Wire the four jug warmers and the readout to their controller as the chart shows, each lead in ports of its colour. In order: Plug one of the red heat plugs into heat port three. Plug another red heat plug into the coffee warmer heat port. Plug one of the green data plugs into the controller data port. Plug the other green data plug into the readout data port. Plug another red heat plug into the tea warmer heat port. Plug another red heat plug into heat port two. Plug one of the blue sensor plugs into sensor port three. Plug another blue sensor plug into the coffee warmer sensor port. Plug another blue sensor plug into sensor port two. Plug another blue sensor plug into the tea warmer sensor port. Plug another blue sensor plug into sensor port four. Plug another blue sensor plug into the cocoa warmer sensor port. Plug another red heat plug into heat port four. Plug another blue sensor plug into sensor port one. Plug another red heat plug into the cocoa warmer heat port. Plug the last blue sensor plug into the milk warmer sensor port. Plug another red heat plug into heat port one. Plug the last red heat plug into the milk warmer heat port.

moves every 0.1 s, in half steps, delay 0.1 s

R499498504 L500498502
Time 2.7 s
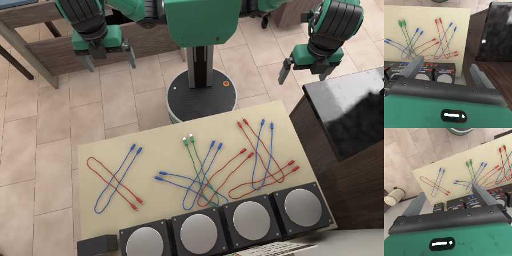C566 R435641362500600500600500507110e397619440 L573656356500600500600500508110e605625441

B503498501
B509492504
B518483508
B527475511
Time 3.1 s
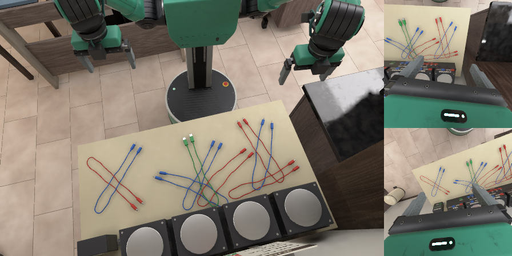C566 R435640359500600500600500508110e396619438 L573655355500600500600500509110e603625439

L491502494 B534469514
B540464516
R499498504 B546460518
B548458520
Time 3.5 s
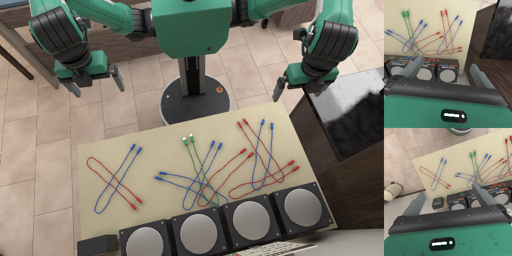C566 R428641339500600500599500512110e388619419 L566656340500600500599500513110e594625428

B548457520
B547458520
B544461518
B540465516
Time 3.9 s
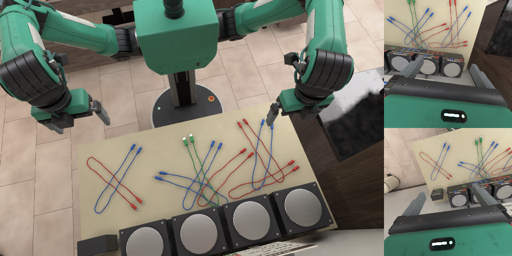C566 R422641312500600500598500518110e377619390 L559656322500600501598500519110e583625412

B533471513
B525478510
B516485507
B507493504
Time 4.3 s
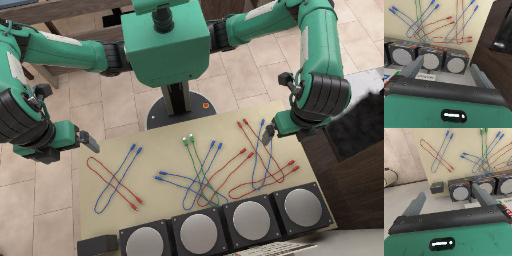C566 R418641296500600500598500522110e370619370 L555656310500600501597500523110e575625400

hold
hold
hold
hold
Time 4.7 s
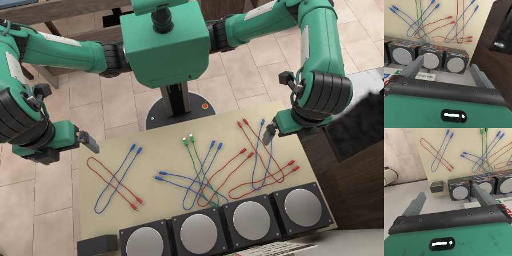C566 R419640296500600500598500522110e369619368 L555655311500600500597500523110e574625399

hold
hold
hold
hold
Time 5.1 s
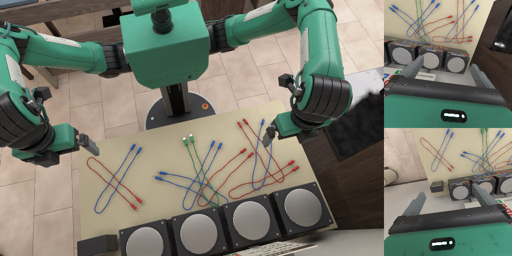C566 R419641295500600500598500522110e369619367 L555656310500600501597500523110e574625399

hold
hold
R499494502 L499494502
R499482502e504484495 L499482502e498486493
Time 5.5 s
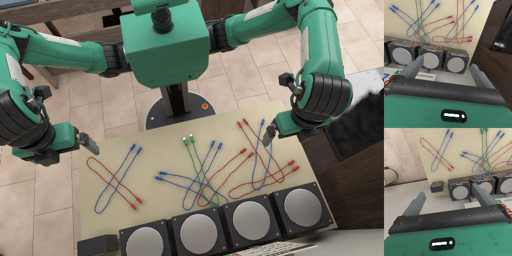C566 R419641295500600500598500522110e369619367 L555656310500600500597500523110e574625399

R501468504e504468495 L499468504e498470493
R501456504e504460495 L498456506e498460493
R499450504e506460494 L501450504e496460492
R499446502e509458492 L501446503e494458492
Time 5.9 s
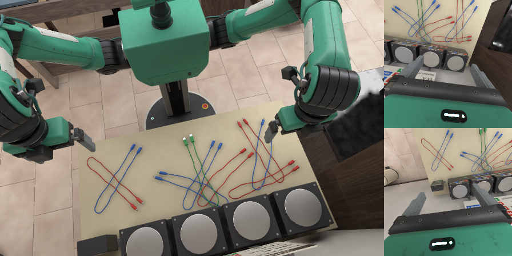C566 R419633295500600500598500522110e369613367 L555648311500600500597500523110e574619399

R499450502e508458494 L499450502e494460492
R499456502e506460495 L499454502e496462492
R499460504e504462495 L499460504e498462493
R501460504e504462495 L499460504e498462493
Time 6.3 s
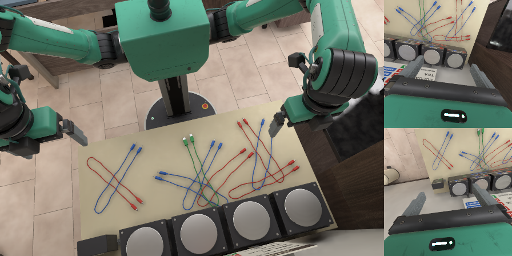C566 R419623295500600500598500522110e370604367 L555638310500600500597500523110e573610398

R501458504e504460495 L501458504e498462493
R499456504e504460495 L501458503e498462493
R499456504e504460495 L501458503e498462493
R499460502e504462495 L499460502e498462493
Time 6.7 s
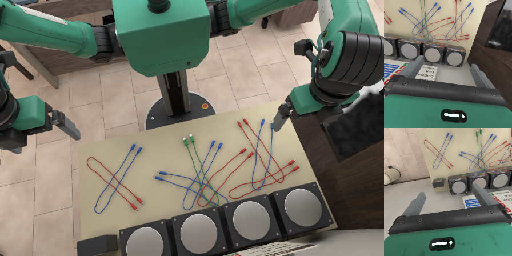C566 R419614295500600500598500522110e370595367 L555629310500600500597500523110e573601398

R499460502e504460495 L499460504e498462493
R499460504e504460495 L499458504e498462493
R501456504e504460493 L499456504e498462493
R501460504e502460494 L499460504e500462494
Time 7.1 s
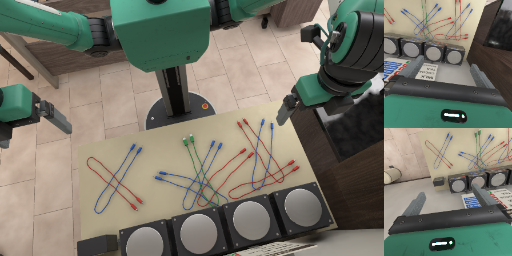C566 R419606295500600500598500522110e370586367 L555620310500600500597500523110e574592398

R499472504e499464496 L501472504e501464496
R499484502e500480494 L501486503e499480496
Re504496493
hold
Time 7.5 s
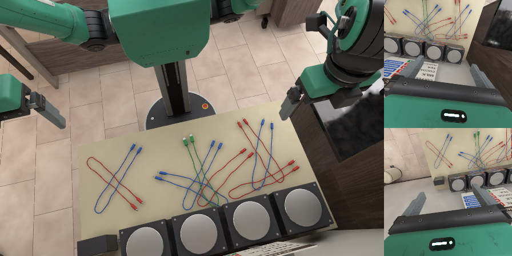C566 R419601295500600500598500522110e369579367 L555616311500600500597500523110e574585399

hold
hold
hold
E498510
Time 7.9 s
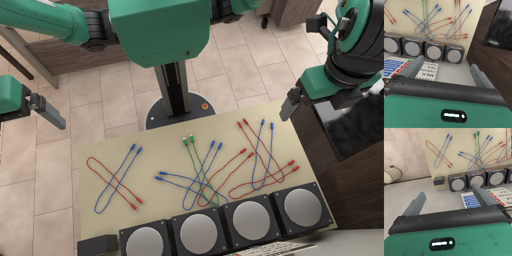C566 R419601295500600500598500522110e369579367 L555616310500600500597500523110e574585399

E492533
E486559
E483571
E486560
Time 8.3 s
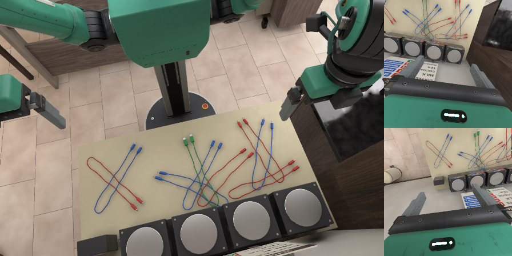C566 R419601295500600500598500522110e369579367 L555616310500600500597500523110e574585399

hold
hold
hold
hold
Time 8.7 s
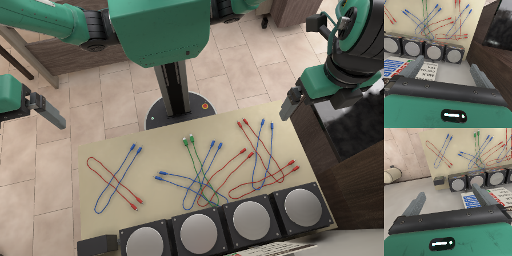C566 R419601295500600500598500522110e369579367 L555616310500600500597500523110e574585399

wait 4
L494504501499498504500
L486512497498496510500
L478524491496494518500
L468532487496490528500
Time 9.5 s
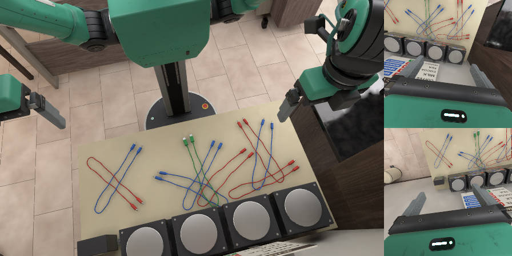C566 R419601295500600500598500522110e369579367 L554617310497600500597503524110e575586399

L458536484496486536500
L449538482496482542500
L438536484499476549500
L431530486503470558500
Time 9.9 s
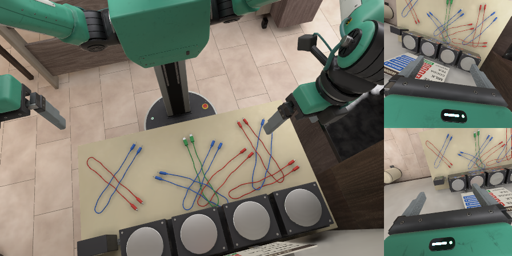C566 R419601295500600500598500522110e369579367 L545625305472596495590528534110e582592397

L429518488507464567500
L431504488516458575500
L439490488524452582500
L451476489534448586500
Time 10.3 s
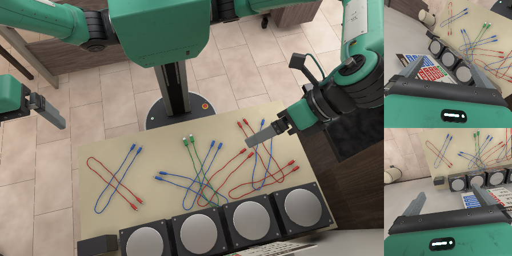C566 R419601295500600500598500522110e369579367 L530630302434574487556560556110e593603397

L470462487545448590500
L493454486554446595500
L521456482564446599500e558586532
L548464480573448601500e557590538
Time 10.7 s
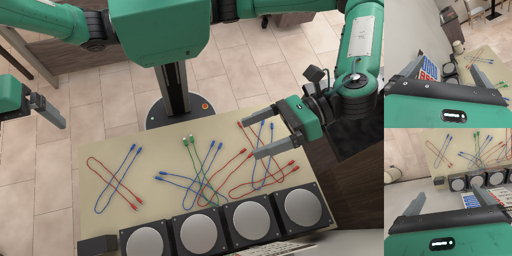C566 R419601295500600500598500522110e369579367 L523623298408526471487551585110e606618402

L574478480581452603500e551588545
L592496484585454602500e545582553
L603522489587458602500
L605550499588460600500
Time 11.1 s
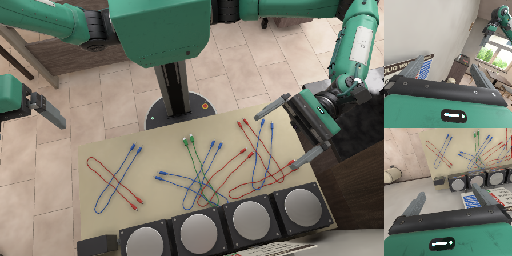C566 R419601295500600500598500522110e369579367 L538619294422486439445471578110e617636413

R497500503 L604580510590462599500
L599608525589464594500
L588636539589464586500
L573660558588464580500
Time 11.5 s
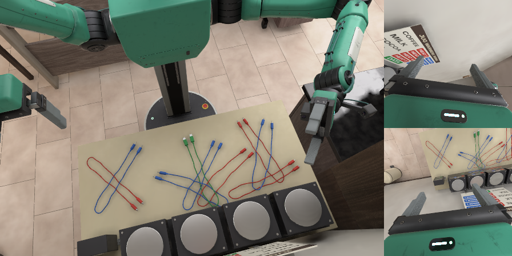C566 R419601295500600500598500522110e369579367 L561636295455491411480404520110e623650429

L556672578588464573500
L538670595586464565500
L520660609584464556500
L507644621579466549500
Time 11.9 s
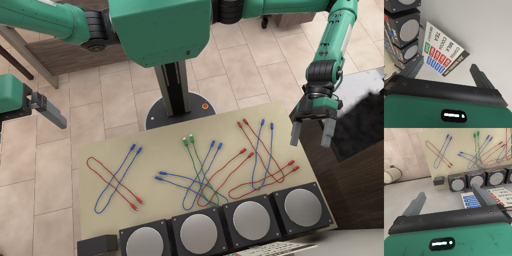C566 R419601295500600500598500522110e369579367 L574672311475532409538417460110e625658447

L496624624572470543500
L490604625566474536500
L485582618559476528500
L482564605550480522500
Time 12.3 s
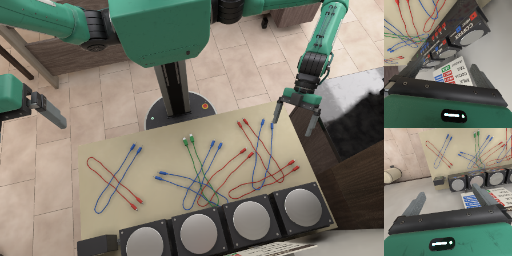C566 R419601295500600500598500522110e369579367 L574700338477569431572464440110e624659461

L481548590541484518500
L483532572534488512500
L488520553525492508500e498494510
L491510531515496506500e499494504
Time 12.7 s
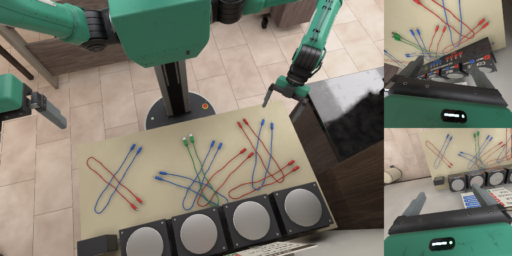C566 R419601295500600500598500522110e369579367 L571711358474584453583494444110e622659469

L497504514e500496498
Le501500496
hold
hold
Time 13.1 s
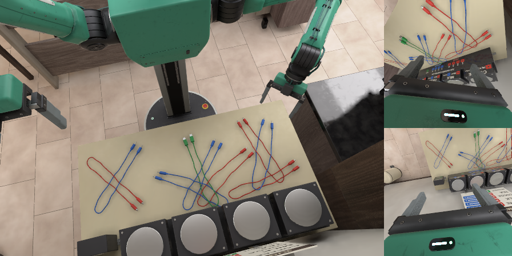C566 R419601295500600500598500522110e369578367 L570713362473587458584500446110e622658470

hold
hold
hold
L495496503
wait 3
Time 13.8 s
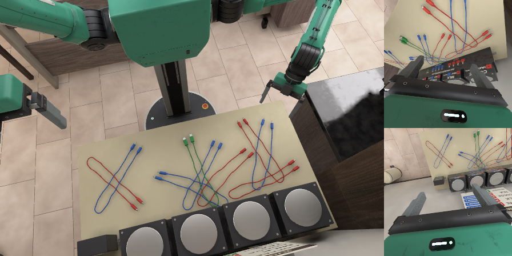C566 R419601295500600500598500522110e369578367 L570712362473587458584500446110e622658470

R500500502
R504508499501502496500
R513520497503504488500
R524532493504508482500
R537542490507512477500
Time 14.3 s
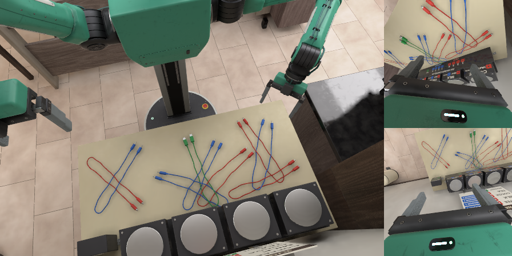C566 R422604294505600501598494520110e368579366 L570712362473587458584500446110e622658470

R548550488511516470500
R558556491515522462500
R567558495522528458500
R574556500529534453500
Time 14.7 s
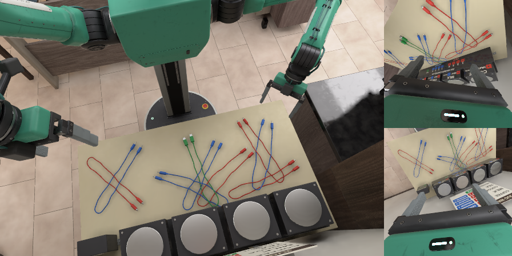C566 R434615292529595508595471504110e364585360 L570712362473587458584500446110e622658470

R577550503536540449500e458564458
R577542505547548445500e454574459
R573530504560554444500e453578463
R566518501570558444500e452582468
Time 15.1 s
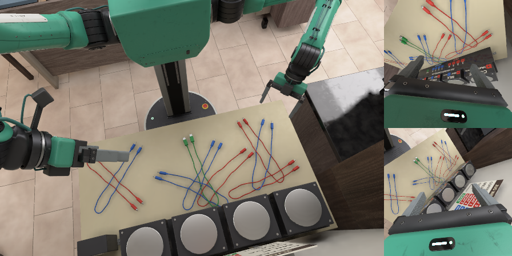C566 R451626292566573519574444463110e356598352 L570713362473587458584500446110e622658471

R552508496582560445500e449586474
R534502485595562446500e447590482
R515502473607562446500e445594489
R495508460616560449500e445596498 L498498502
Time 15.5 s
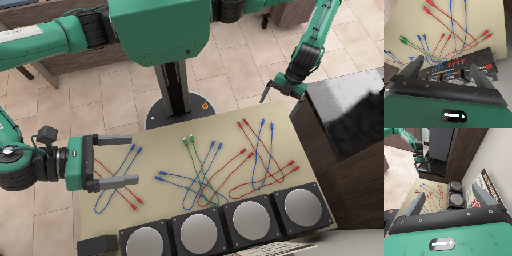C566 R461628289595528515524468408110e345615347 L570712362473587458584500446110e622658471

R474518451624558451500e445594508
R455534445630556452500e445592518
R437554444632552454500e444584530
R423576450632550454500e449582535
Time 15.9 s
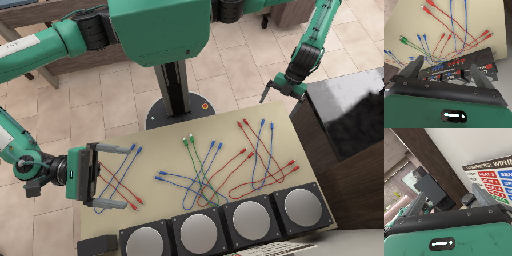C566 R455634278598494480487557419110e333634349 L570712362473587458584500446110e622658470

R415596460627550455500
R411614476622550460500
R408624497614548467500
R411628521605546473500
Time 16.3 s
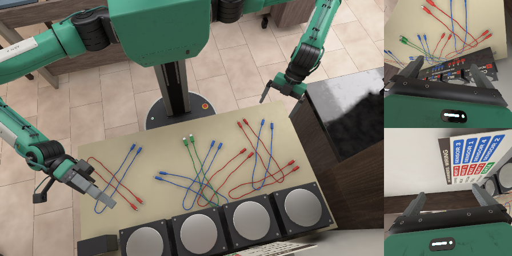C566 R437656270581503442499600504110e321650359 L569712362473587458584500446110e622658470

R414630542597544479500e464536559
R421626560592542484500e466528560
R429618578586538491500e470516559
R438606590579532496500e477508556
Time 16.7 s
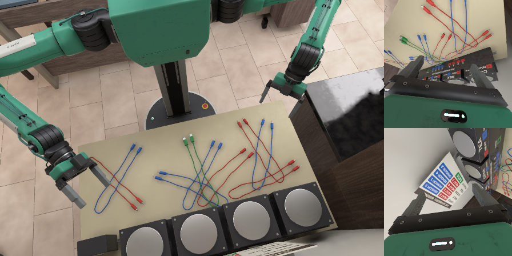C566 R419684280563540433525571565110e313658374 L569712362473587458584500446110e622658470

R446592601572528498500e480504553
R452578602566524501500
R458562601557520503500
R466548595550516505500
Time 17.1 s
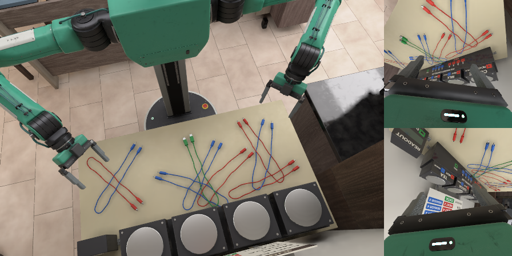C566 R407703301551570450542530586110e308659386 L569712362473587458584500446110e622658470

R472538586544512506500
R478528571536510506500
R483518556526508504500e496490516 Le500502498
R489510540518504504500
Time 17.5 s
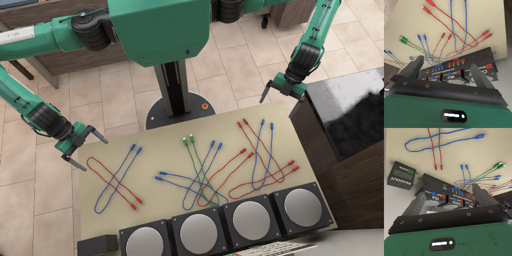C566 R401711318544584469551505586110e306659394 L569712362473587458584500446110e622658470

R494506525512502503500
R498502510504500501500
hold
hold
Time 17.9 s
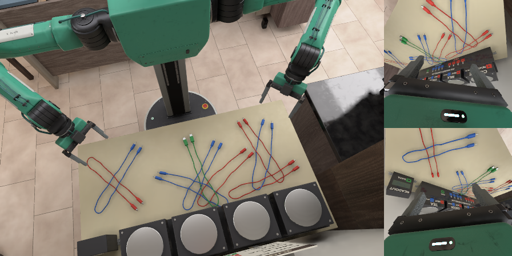C566 R400713323543587474552500586110e305657396 L569712362473587458584500446110e622659470

hold
hold
hold
R499496504
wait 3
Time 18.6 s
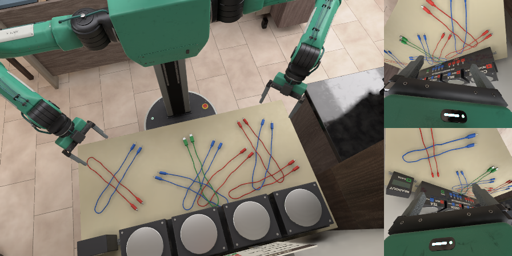C566 R400712323543587474552500586110e305657396 L569712362473587458584500446110e622659470

L506508493500484500460
L514518483498468502460
L521528472496456501460
L524532467496448501460
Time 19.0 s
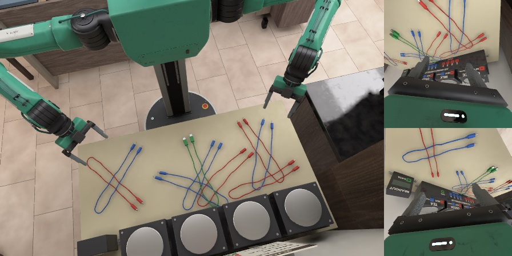C566 R400712323543587474552500586110e305657396 L572715359479586453591500460074e622659469

L526534465496444501460
L526534465496442501479
L526534467496442499500
L526534467496442499500
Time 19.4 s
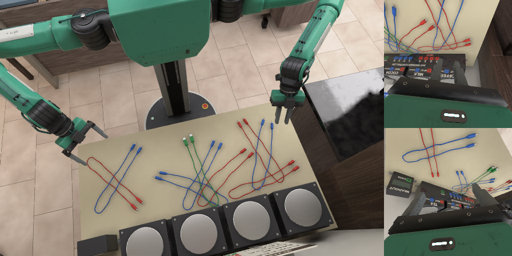C566 R400712323543587474552500586110e305657396 L577723352500585447600500500026e624659461

L526534467496442499500
L526534467496444499500e503506416
L526532467496444499500e499508416
L526530469496444499500
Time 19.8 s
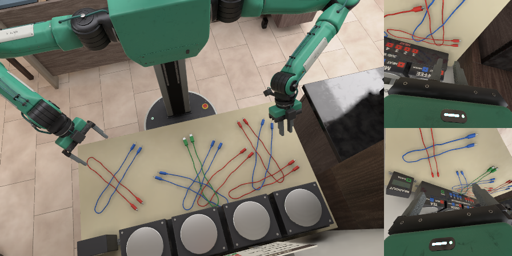C566 R400712323543587474552500586110e305657396 L583731344523583449591500541026e625661445

L523534470498446498500
R500498502 L523532470498448498500
L523532470497450497500
L523530472497450497500
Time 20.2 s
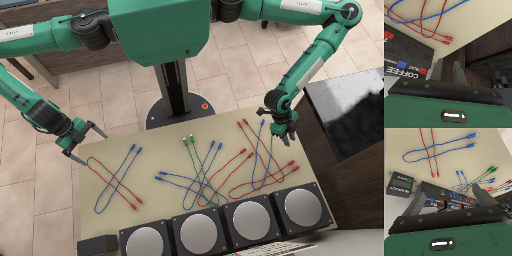C566 R400712323543587474552500586110e305657396 L589738337542582461568500574026e623665427

L521528472498450498500e477518423
L521528472498450498500e474516424
L523528472499452496500
L522530474499452496500
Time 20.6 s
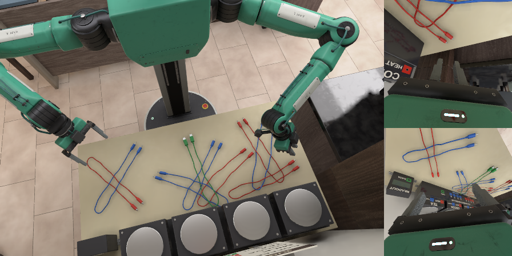C566 R400712323543587474552500586110e305657397 L594745330556580479536500593026e619669412

L521528472498452498500
L521530472498452498500
L523530472500452498500
L520528474500454498500e462522444
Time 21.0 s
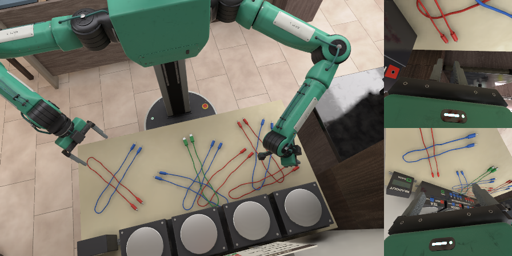C566 R400712323543587474552500586110e305657397 L598752324561579500500500600026e612675399

L517522479499462496500
L514516485498472498500
L508510494500484500500
hold
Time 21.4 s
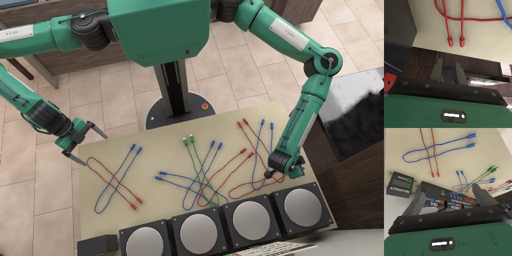C566 R400712323543587474552500586110e305657397 L602757319561578517474500597026e605680389

hold
hold
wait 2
L502498500
L504498501
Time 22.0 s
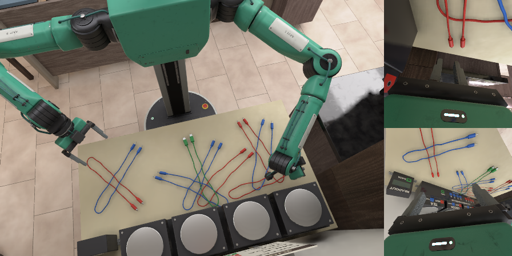C566 R400712323543587474552500586110e305657397 L602757319560578517473500596026e605680389

hold
hold
hold
L501526504500500498505
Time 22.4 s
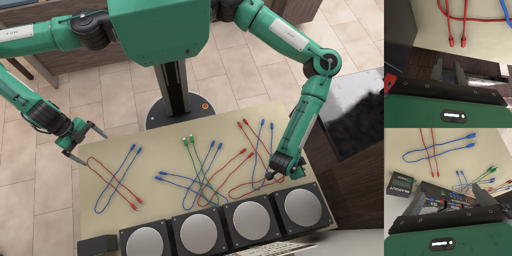C566 R400712323543587474552500586110e305657397 L602757319560578517473500596026e605680389

L503552505
L503564505
L503558503e484524490
L501544504498502500500
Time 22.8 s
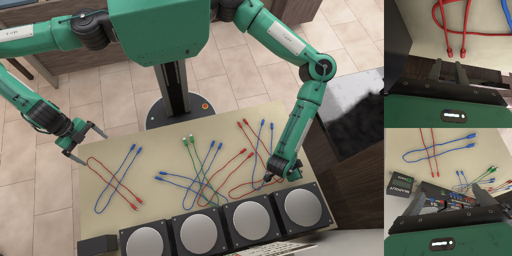C566 R400712323543587474552500586110e305657397 L603768319561577518473499596031e603685388

L500524502
L500510502
hold
hold
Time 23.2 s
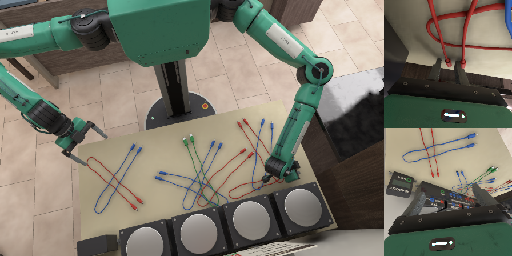C566 R400712323543587474552500586110e305657397 L603773319561577516474500597031e601687387

hold
L502502502
L502506502
hold
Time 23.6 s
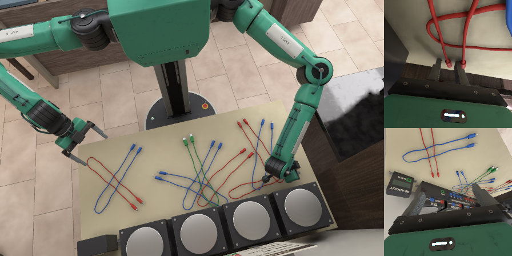C566 R400712323543587474552500586110e305657397 L603773319561577516474500597031e601688387

hold
hold
L500506502
L500508502
L500510502500500502500
